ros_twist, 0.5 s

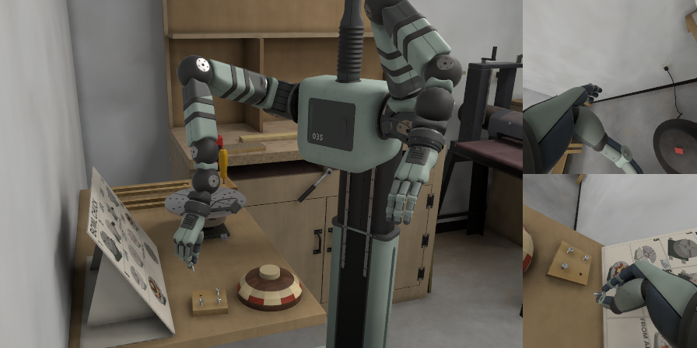R 521 -121 81, -1 -6 -100, 94 33 -3, 2, tips 13 28 104, 13 47 105, 5 37 58, -8 35 51. L 416 353 318, -1 0 -100, -98 -18 1, 81, tips 13 31 88, 18 -110 90, 4 -111 90, -11 -111 88. Base. Camera 1191 690 654, -71 -63 -32, -66 75 1

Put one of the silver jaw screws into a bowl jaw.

right_twist: {linear: {x: -0.124, y: -0.193, z: 0.073}, angular: {x: -0.11, y: -0.07, z: 0.75}}
right_gripper: {position: 0.000}
right_thumb: {thumb_x: 0.000, thumb_y: 0.000, thumb_z: 0.000}
right_index: {index_x: 0.000, index_y: 0.000, index_z: 0.000}
right_middle: {middle_x: 0.000, middle_y: 0.000, middle_z: 0.000}
right_ring: {ring_x: 0.000, ring_y: 0.000, ring_z: 0.000}
left_twist: {linear: {x: 0.000, y: -0.002, z: 0.001}, angular: {x: 0.00, y: 0.00, z: 0.00}}
left_gripper: {position: 0.081}
left_thumb: {thumb_x: 0.000, thumb_y: 0.000, thumb_z: 0.000}
left_index: {index_x: 0.000, index_y: 0.000, index_z: 0.000}
left_middle: {middle_x: 0.000, middle_y: 0.000, middle_z: 0.000}
left_ring: {ring_x: 0.000, ring_y: 0.000, ring_z: 0.000}
cmd_vel: {linear: {x: 0.000, y: 0.000}, angular: {z: 0.000}}
